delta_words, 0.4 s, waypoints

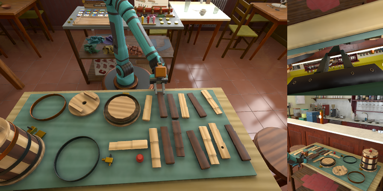R 116 616 545, 5 25 -97, 100 0 5, 36. Base. Camera 661, 2 76 64, 100 -3 0

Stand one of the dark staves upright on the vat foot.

R left 54 up 90 near 39 tipaway 17 cw 13 tipright 10 close 10 B500500500
